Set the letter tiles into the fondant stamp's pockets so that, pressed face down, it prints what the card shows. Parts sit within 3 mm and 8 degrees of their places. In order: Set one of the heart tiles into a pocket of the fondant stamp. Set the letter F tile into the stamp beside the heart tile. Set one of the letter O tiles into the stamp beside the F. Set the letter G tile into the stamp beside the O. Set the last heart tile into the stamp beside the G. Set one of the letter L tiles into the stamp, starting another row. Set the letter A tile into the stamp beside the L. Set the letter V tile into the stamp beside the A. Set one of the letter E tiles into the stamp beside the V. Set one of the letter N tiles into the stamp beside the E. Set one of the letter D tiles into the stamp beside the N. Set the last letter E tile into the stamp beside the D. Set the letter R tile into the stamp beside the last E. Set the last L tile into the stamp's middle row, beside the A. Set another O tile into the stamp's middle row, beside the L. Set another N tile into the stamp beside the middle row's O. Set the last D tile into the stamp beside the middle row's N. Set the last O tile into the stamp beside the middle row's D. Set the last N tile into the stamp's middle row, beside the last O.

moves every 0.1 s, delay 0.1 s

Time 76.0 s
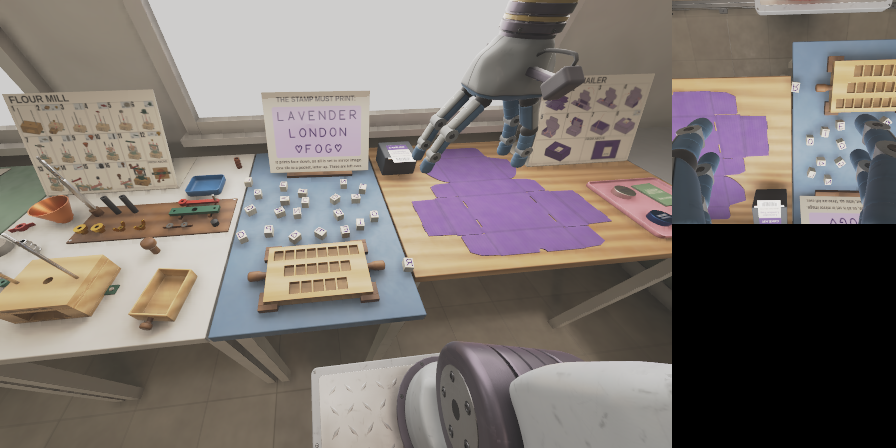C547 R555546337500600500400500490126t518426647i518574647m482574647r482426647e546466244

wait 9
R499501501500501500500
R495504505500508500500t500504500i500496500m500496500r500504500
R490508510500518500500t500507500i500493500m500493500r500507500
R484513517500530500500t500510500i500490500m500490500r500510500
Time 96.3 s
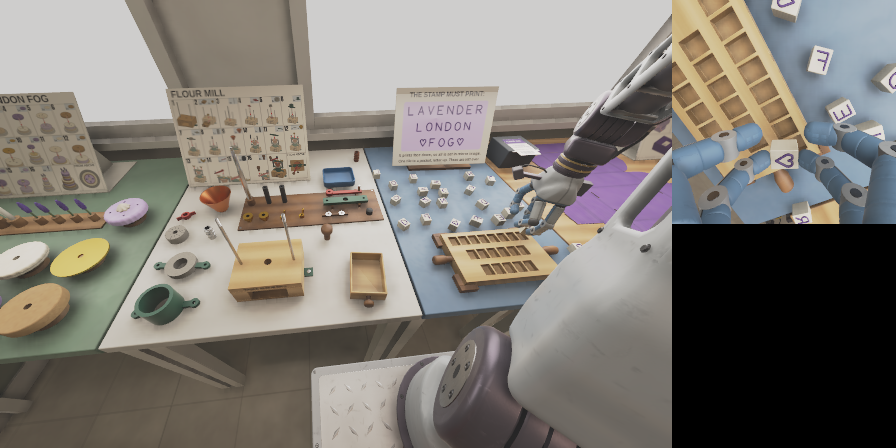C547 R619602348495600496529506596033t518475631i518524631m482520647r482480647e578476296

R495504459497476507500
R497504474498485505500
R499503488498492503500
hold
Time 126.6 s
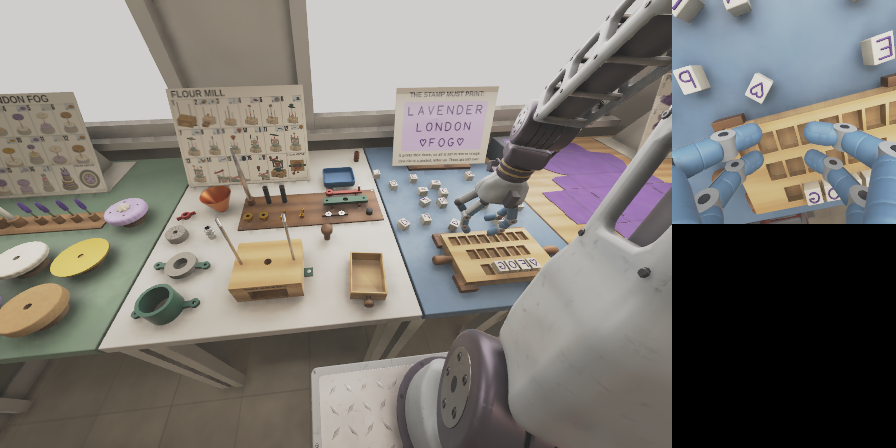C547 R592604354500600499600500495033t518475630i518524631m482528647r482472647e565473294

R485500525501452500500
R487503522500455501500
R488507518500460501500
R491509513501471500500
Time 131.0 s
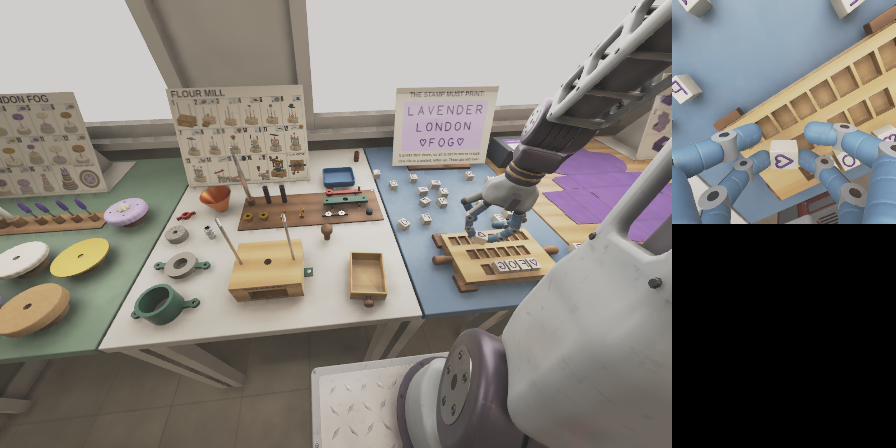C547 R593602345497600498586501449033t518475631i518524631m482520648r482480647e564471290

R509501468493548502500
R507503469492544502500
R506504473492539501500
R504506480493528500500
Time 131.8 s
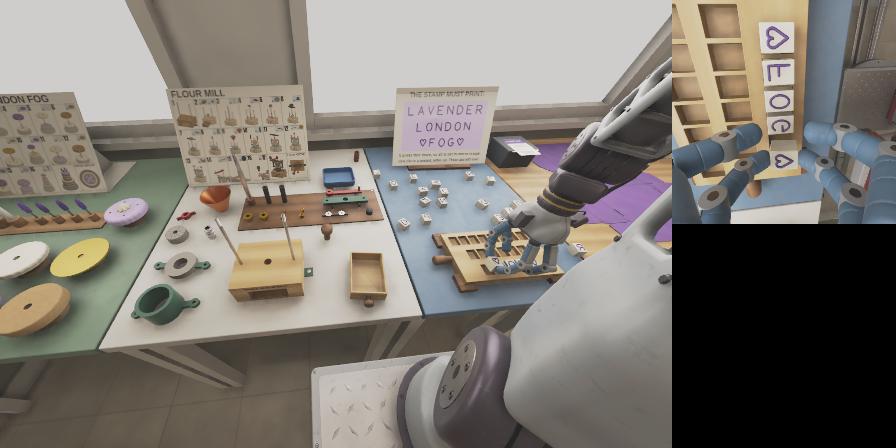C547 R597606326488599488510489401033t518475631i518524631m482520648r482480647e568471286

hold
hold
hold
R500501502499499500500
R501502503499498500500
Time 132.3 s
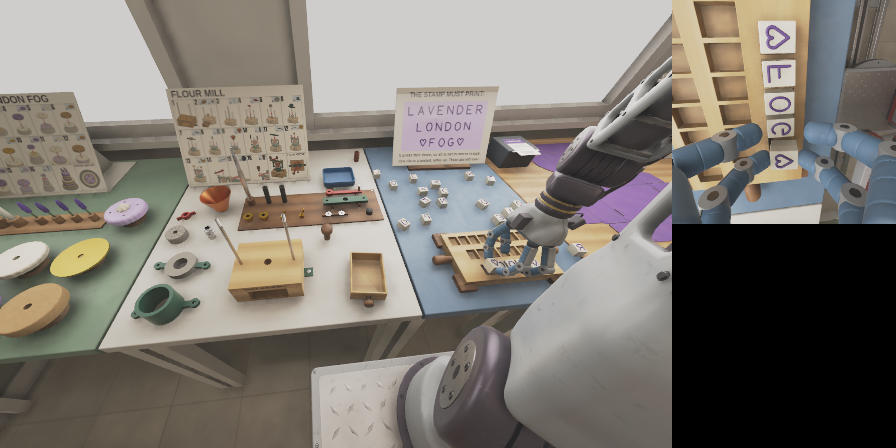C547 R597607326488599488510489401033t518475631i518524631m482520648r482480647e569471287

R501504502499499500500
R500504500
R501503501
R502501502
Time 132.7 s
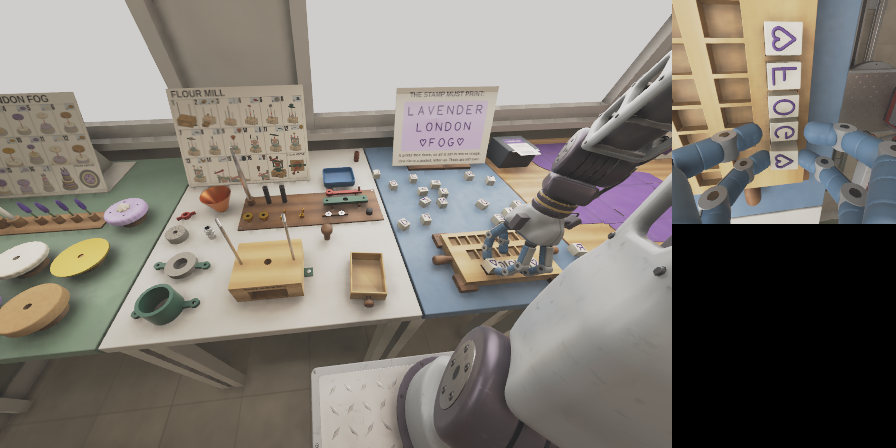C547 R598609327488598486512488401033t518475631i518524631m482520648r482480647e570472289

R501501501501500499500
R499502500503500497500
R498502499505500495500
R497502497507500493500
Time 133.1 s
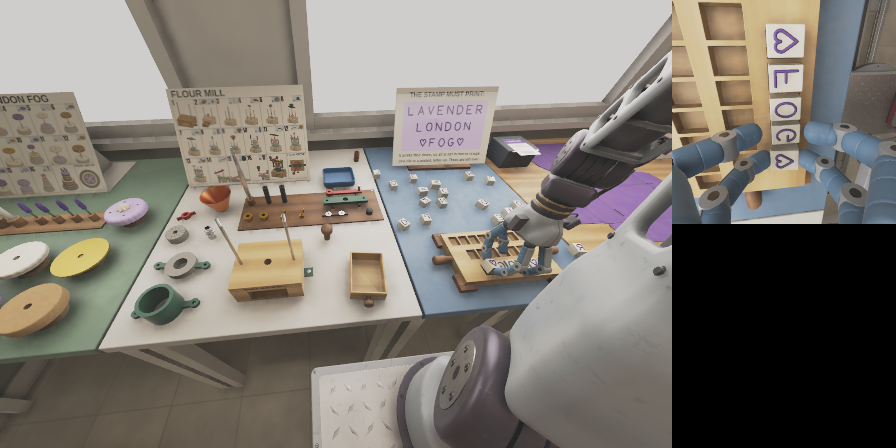C547 R598609327490599488511489401033t518475631i518524631m482520648r482480647e570472289

R498503497507500492500
R498504498505500494500
R499503499503500497500
hold
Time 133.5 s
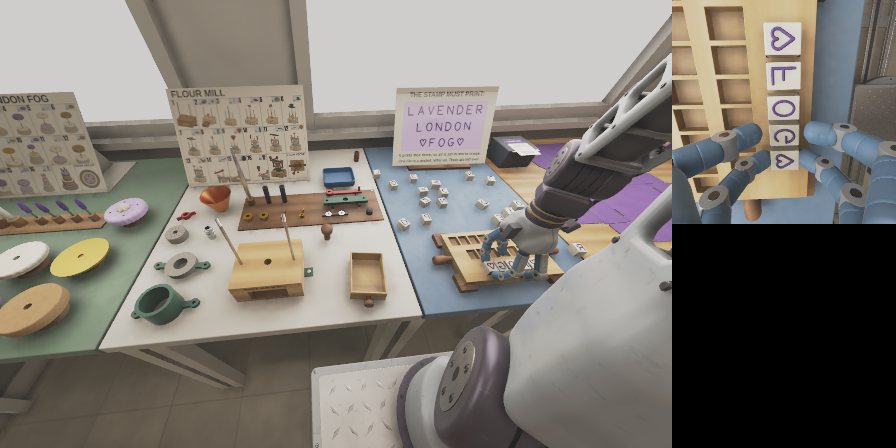C547 R597611326500600497511497401033t518475631i518524631m482521648r482480647e566470285

R500500500
hold
Rm500504500r500496500
hold
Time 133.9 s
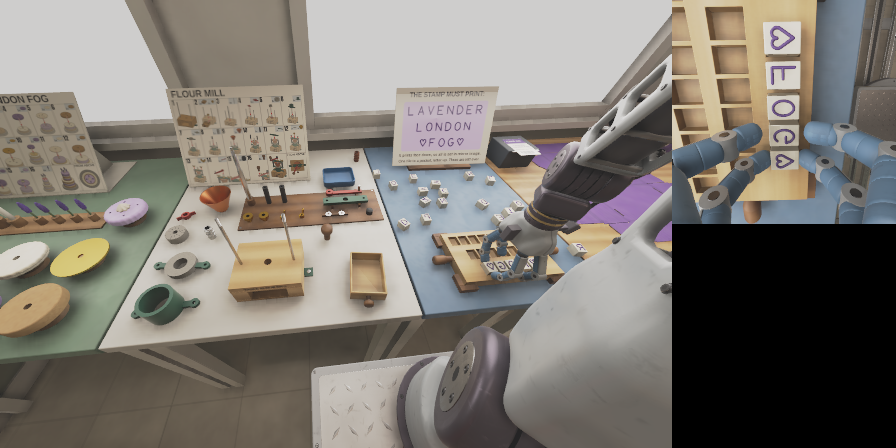C547 R597611326501600498511498401033t518475631i518524631m482521648r482480647e566470284

Rm500503499r500497499
Rm500504500r500496500
Rm500504500r500496500
Rr500496500
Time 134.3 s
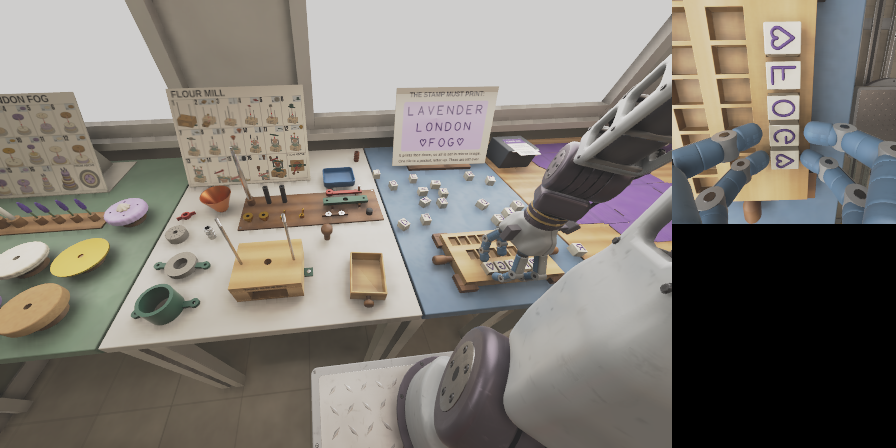C547 R597611326501600498511498401033t518475631i518524631m482524647r482477647e566470284

Rr500497500
Rm500501499
hold
hold
R500490500
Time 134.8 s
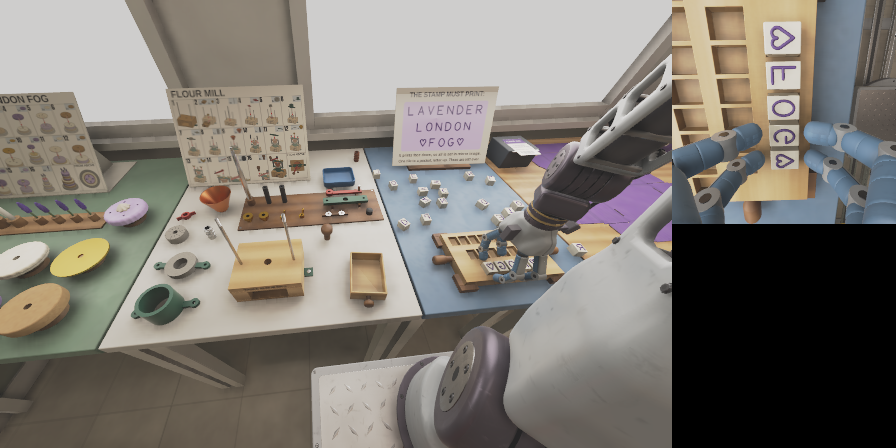C547 R597611326501600498511498401033t518475631i518524631m482527647r482473647e566470284

R501482502500498500500
R504483511500491500500
R509490523500482500500
R516496539500470501500
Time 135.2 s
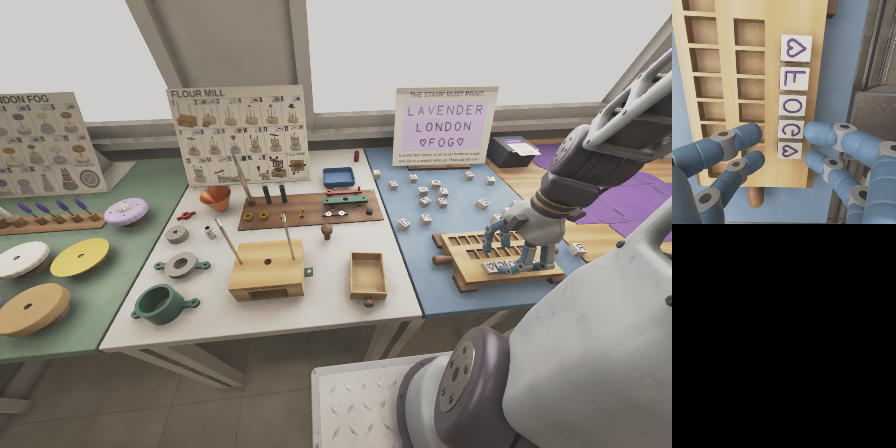C547 R598605330501600498520498402033t518475630i518524631m482527646r482473647e563469281

R521499551500460501500
R522500559500454501500
R522500561500451501500
R522501561501450501500
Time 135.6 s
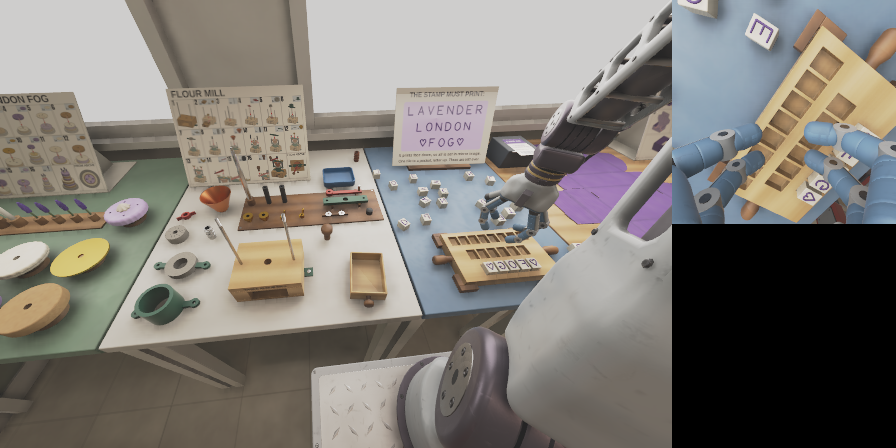C547 R607604352500600498573498432033t518475630i518524631m482527646r482473647e570474294

R522500559501450500500
R521500558501450500500
R520500557501450501500
R521500555501450501500
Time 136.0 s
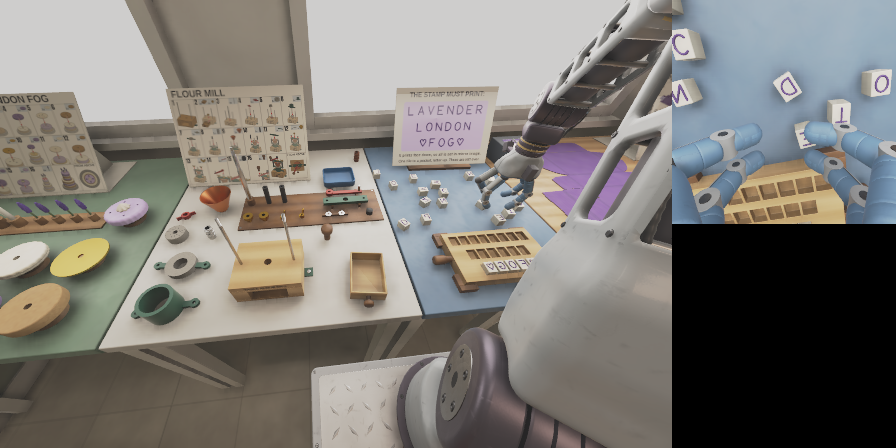C547 R617604378500600498600500501033t518475630i518524631m482527646r482473647e577484311

R522500554501450500500
R522500553501450500500
R522501551501451500500
R521504546501454500500
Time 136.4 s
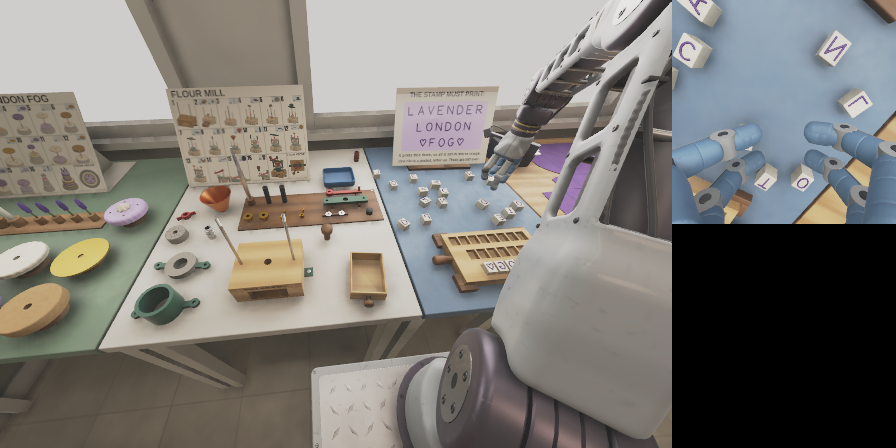C547 R627604402500600499572501569033t518475630i518524631m482527646r482473647e584498326

R519507540501460500500
R514509529501470500500
R509510519501481500500
R505506509501491500500
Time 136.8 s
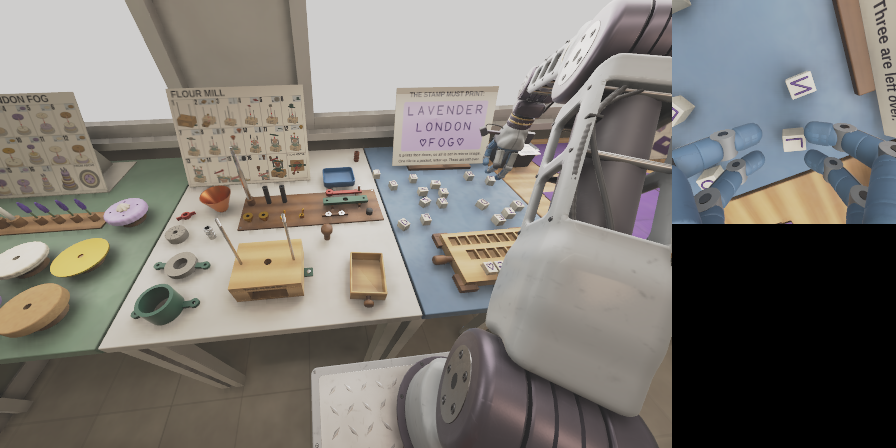C547 R634607417500600499527501596033t518475630i518524631m482527646r482473647e590515338

hold
hold
hold
R500507501
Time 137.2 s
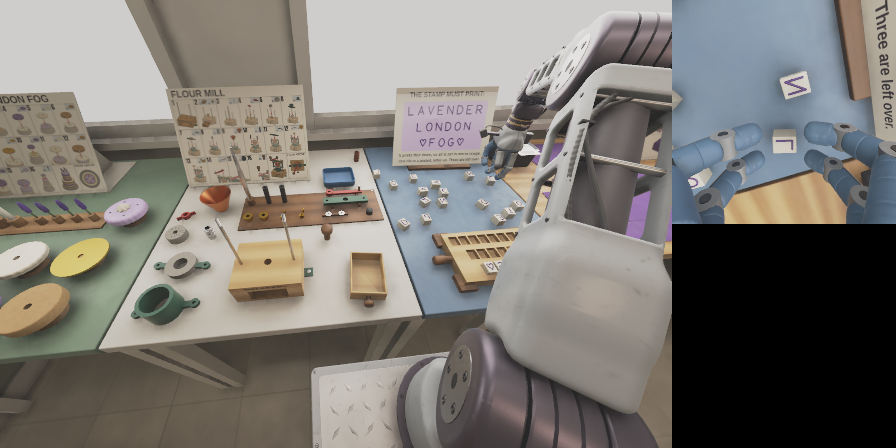C547 R635608418500600500523500597033t518475630i518524631m482527646r482473647e591518339

R500514501
R500515500
R500512500
R500509500
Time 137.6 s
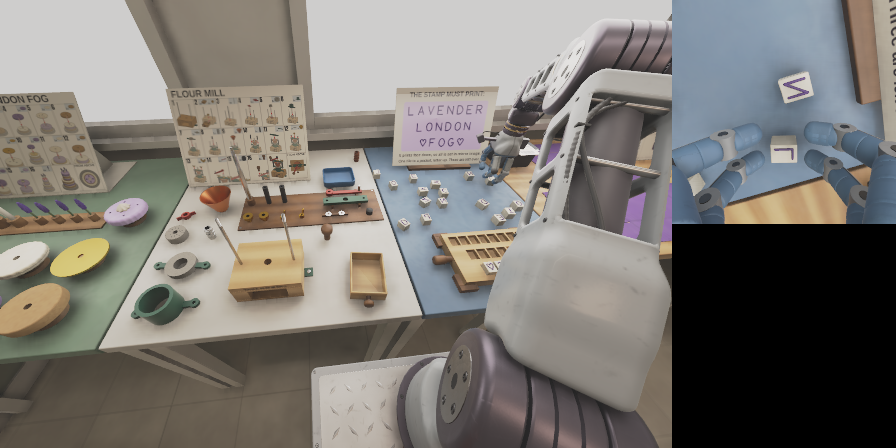C547 R635613418500600500523500597033t518475630i518524631m482527646r482473647e591519340

R500505500
hold
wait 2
Rm500497501r500504500
hold
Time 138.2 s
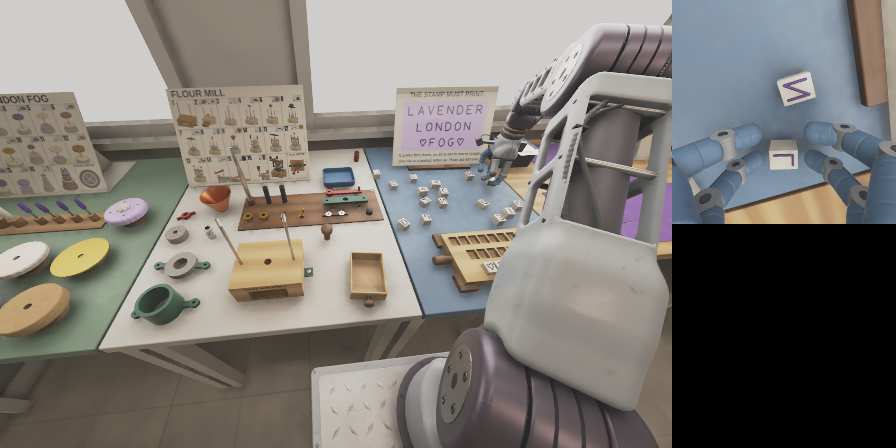C547 R635615419500600500523500597033t518475630i518524631m482527646r482473647e592520341

Rm500497501r500504500
Rm500496500r500504500
Rm500495500r500504500
Rm500495500r500504500
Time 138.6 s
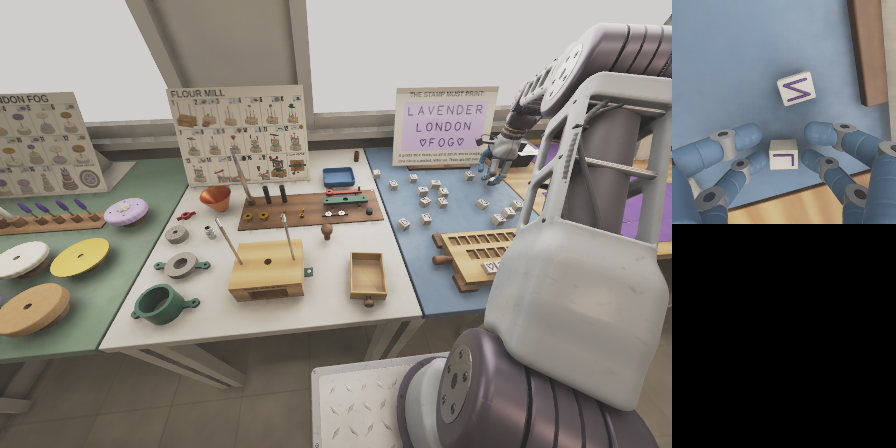C547 R635615419500600500523500597033t518475631i518524631m482524647r482477647e592520340

Rm500495500r500504500
Rm500494499r500504500
Rm500493498r500505499
Rm500493498r500506498
Rm500493498r500507498
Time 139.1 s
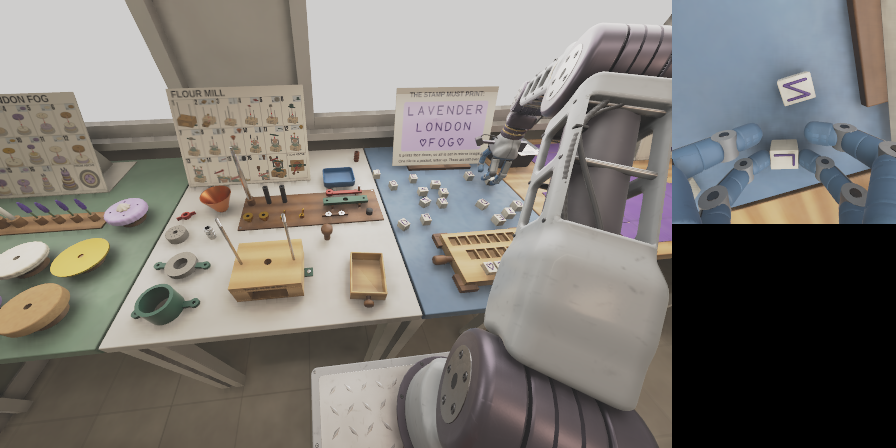C547 R635615419500600500523500597033t518475631i518524631m482520648r482479647e592520340

hold
R500499500
R500490500
R500479499500501500500
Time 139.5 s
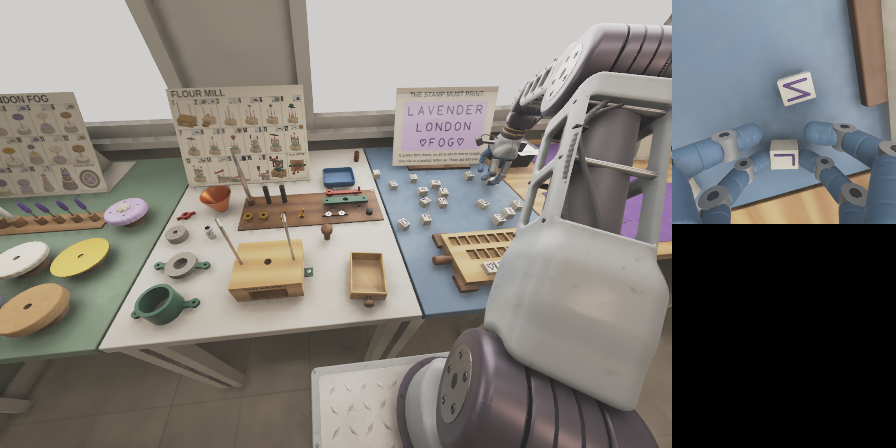C547 R635615418500600500523500597033t518475631i518524631m482520647r482480647e592520340

R499473494500508500500
R498475488500518500500
R498480480500530500500
R498488473500540500500
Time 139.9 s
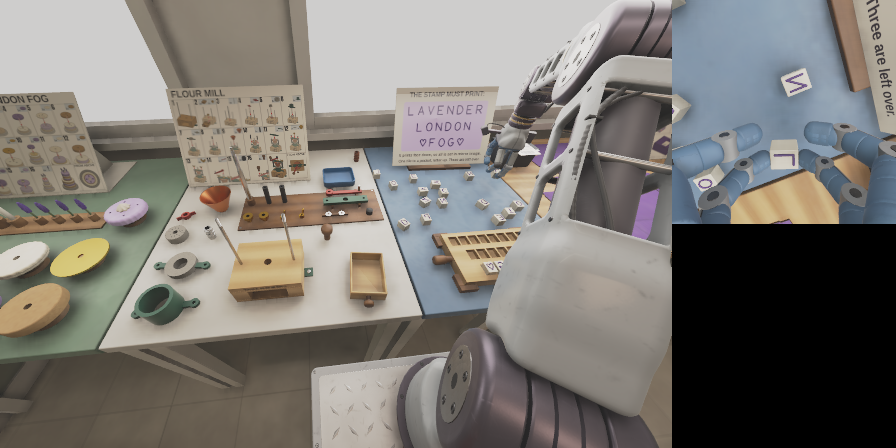C547 R634605416500600500536500593033t518475630i518524631m482520647r482480647e590514337

R498494467499547501500
R499498464499550501500
R500500463499550500500
R500500463498550500500
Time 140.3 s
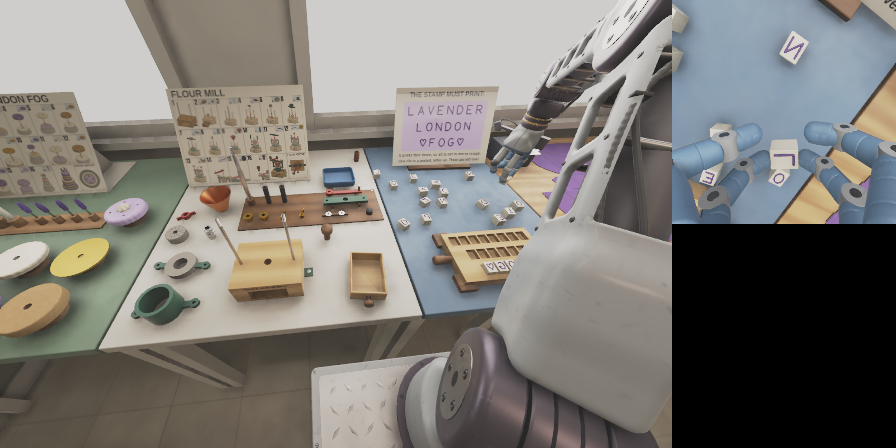C547 R634602402500600500586501551033t518475630i518524631m482520647r482480647e589502328

R501500461498550501500
R502500459498550501500
R501500458496550501500
R500501457495550502500
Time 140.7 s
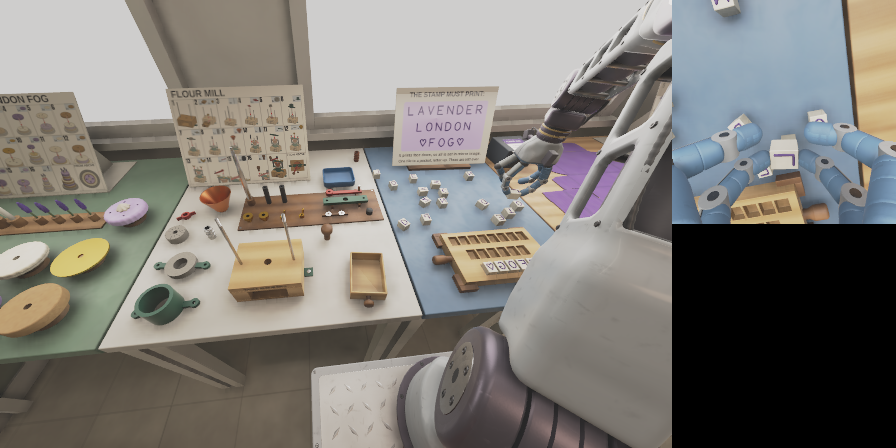C547 R634602385498600499597502478033t518475630i518524631m482520647r482480647e588493318

R500501455494550502500
R499501455493550501500
R498503458492546501500
R498504462492540501500
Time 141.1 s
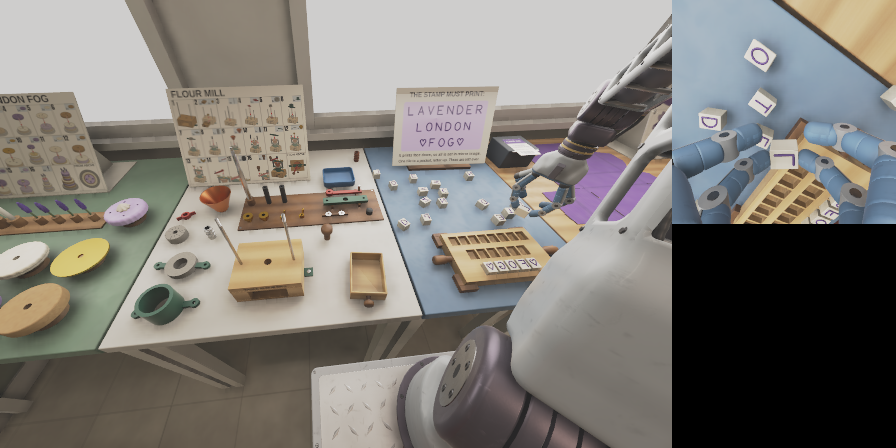C547 R633602366493600494555499417033t518475630i518524631m482520647r482480647e588487309

R498505472493529501500
R498506483495518501500
R499508492497509501500
R500509497
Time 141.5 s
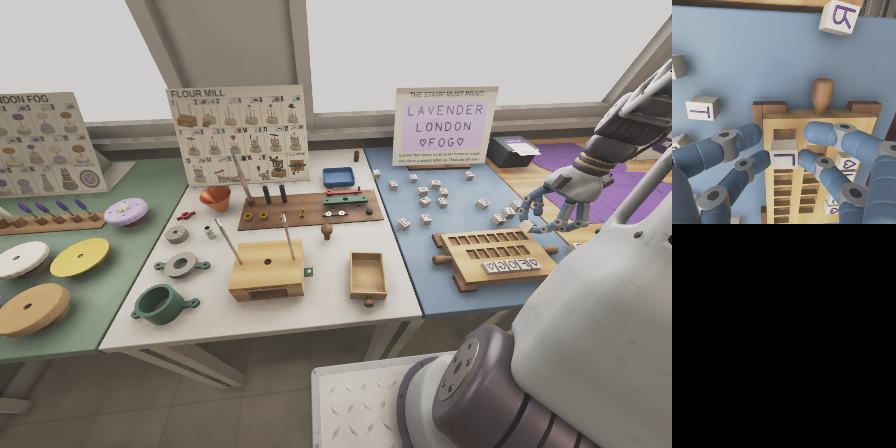C547 R632605353487599489513491401033t518475630i518524631m482520647r482480647e589485304

R500506500
hold
hold
R501503501500500499500
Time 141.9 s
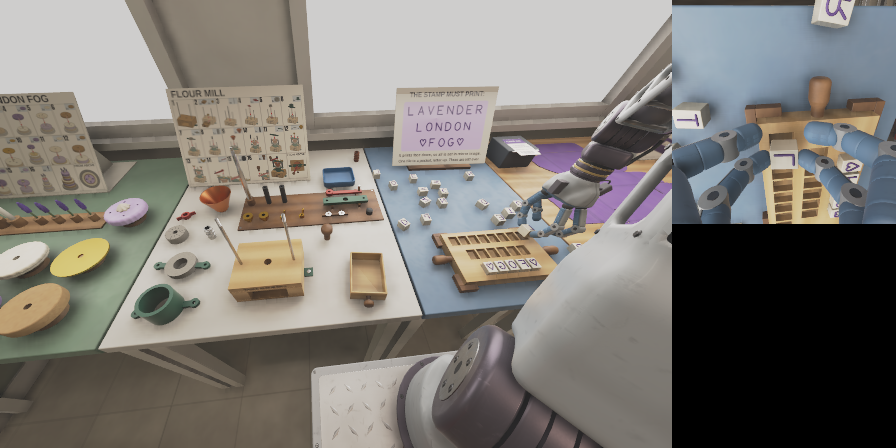C547 R632607352487598489510490401033t518475630i518524631m482520647r482480647e590486305

R501506502499500498500
R501505502
R502502502
R501501501501500499500
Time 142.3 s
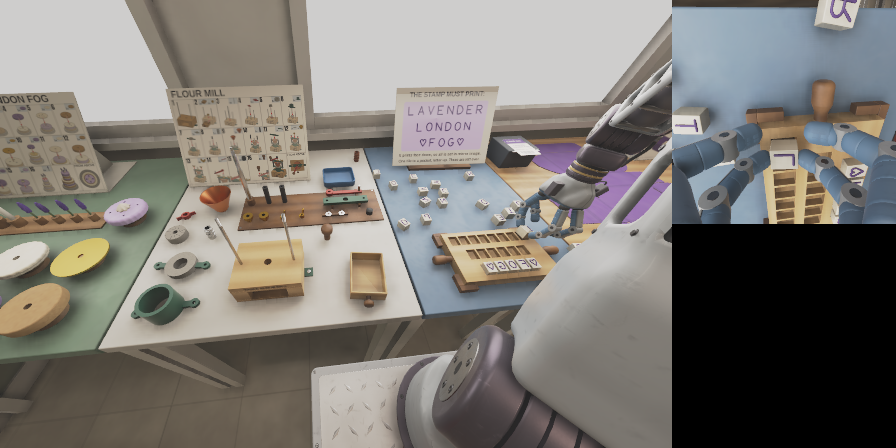C547 R633609353488599488510489401033t518475630i518524631m482520647r482480647e590487306

R500502500503500497500
R498503498505500494500
R497503497507500492500
R497503498507500493500
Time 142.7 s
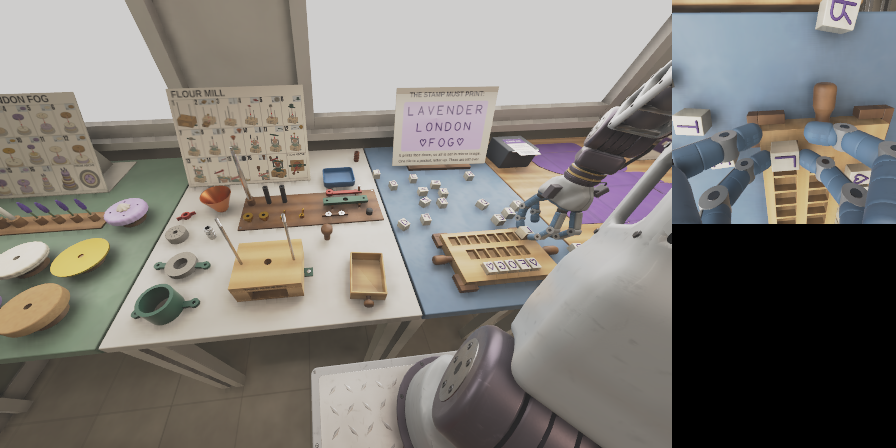C547 R632610352494600493509493401033t518475630i518524631m482521648r482481647e589485305

R498503498506500495500
R499502499503500497500
hold
hold
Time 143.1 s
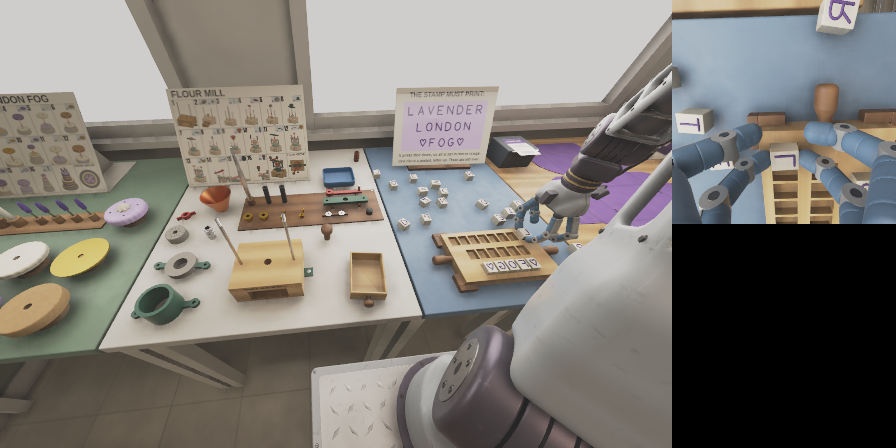C547 R632611352501600500509500400033t518475631i518524631m482521648r482480647e586482302

hold
Rm500504500r500496500
Rm500503499r500497499
Rr500497499
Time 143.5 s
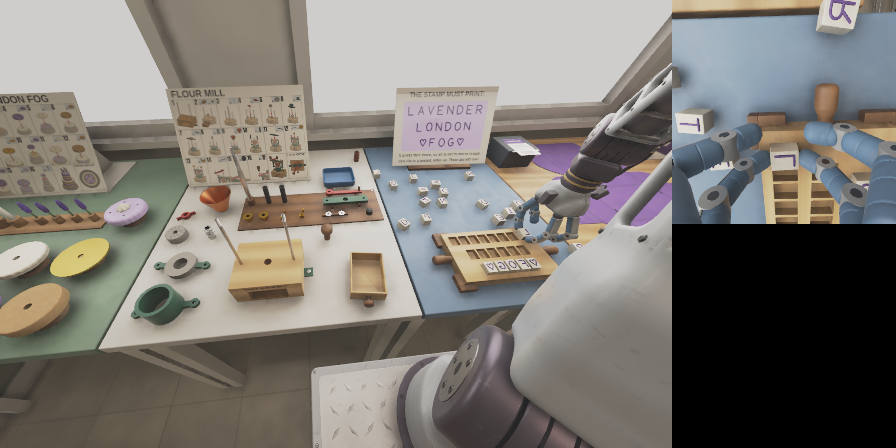C547 R632611352501600500509500400033t518475631i518524631m482522648r482479647e586482302

Rm500504500r500496500
Rm500505500r500495500
hold
Rr500497500
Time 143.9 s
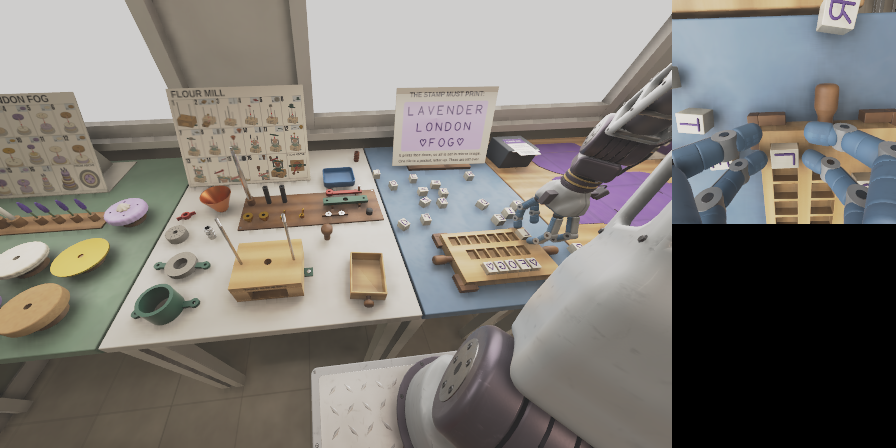C547 R632611352501600500509499400033t518475630i518524631m482526647r482475647e586482302

hold
hold
R500491500
R499482502500499500500
R493483512500493500500
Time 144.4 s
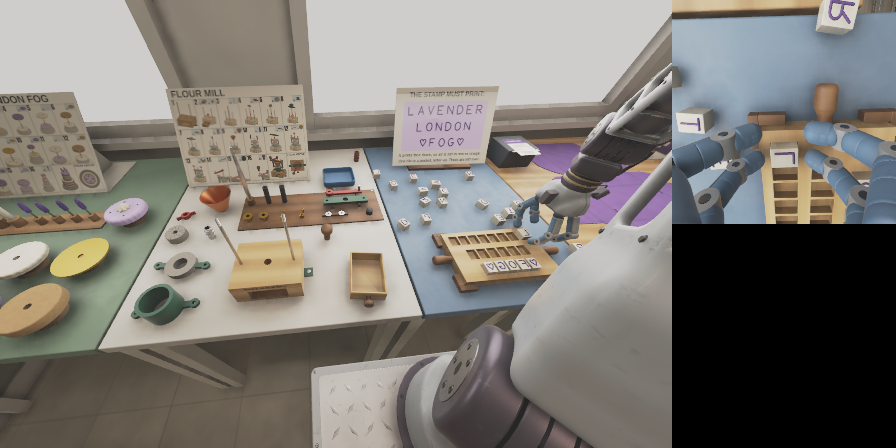C547 R632609352501600499509499400033t518475630i518524631m482528647r482473647e585481301

R485490525500486500500
R475496541500475500500
R466499555500466500500
R460501563500462501500
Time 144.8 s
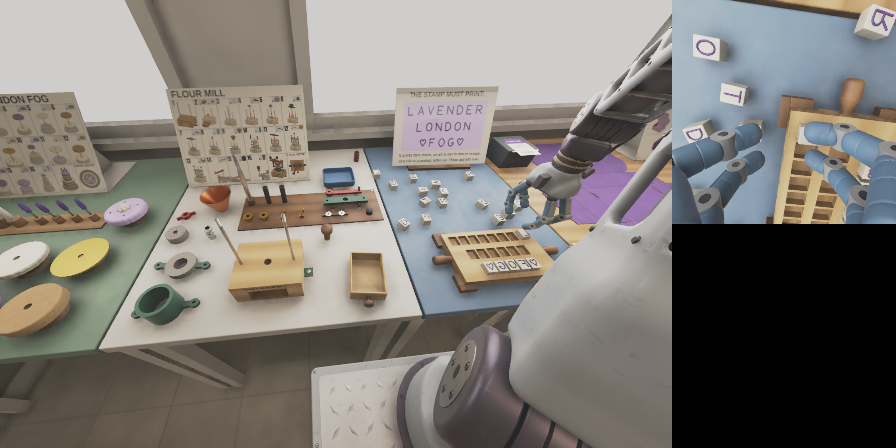C547 R626604363501600500531499405033t518475630i518524631m482528647r482473647e581481304

R457500566500460501500
R455500567500458501500
R455501565500459501500
R458504559501462501500
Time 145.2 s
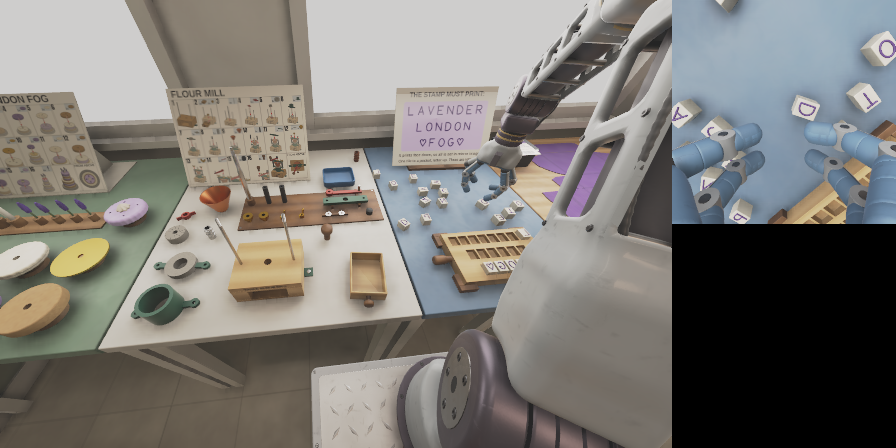C547 R607604391501600499580499439033t518475630i518524631m482528647r482473647e574489320

R463507551501467501500
R473509538501476501500
R483510524501484500500
R492506511501492500500
